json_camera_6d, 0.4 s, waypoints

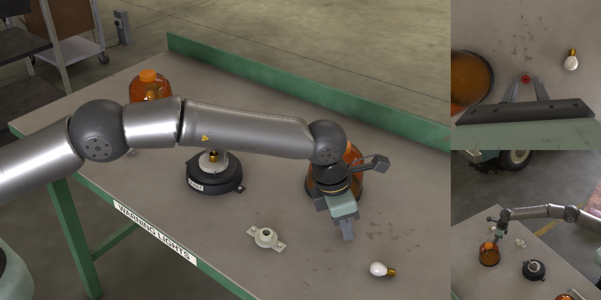R 238 152 843, 33 74 59, 8 60 -80, 34. Camera 662, -2 -79 -61
{"arm": {"position": [0.238, 0.152, 0.843], "rotation": [0.942, -0.307, -0.136, 0.081, 0.601, -0.795], "gripper": 0.034}}

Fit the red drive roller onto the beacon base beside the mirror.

{"arm": {"position": [0.240, 0.158, 0.848], "rotation": [0.942, -0.306, -0.140, 0.080, 0.608, -0.790], "gripper": 0.034}}
